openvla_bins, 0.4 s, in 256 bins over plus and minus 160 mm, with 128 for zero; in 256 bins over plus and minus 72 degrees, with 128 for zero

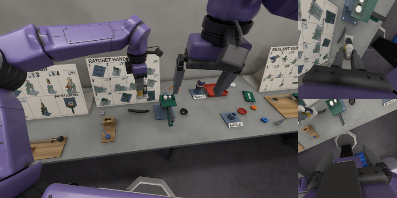R 122 -26 291, 0 65 76, 100 7 -6, 94. L -42 -62 505, -1 65 76, 26 73 -63, 27. Base. Camera 607, 0 -65 -76

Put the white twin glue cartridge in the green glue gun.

128 128 128 128 128 128 255 204 112 129 128 135 136 46 128 128 128
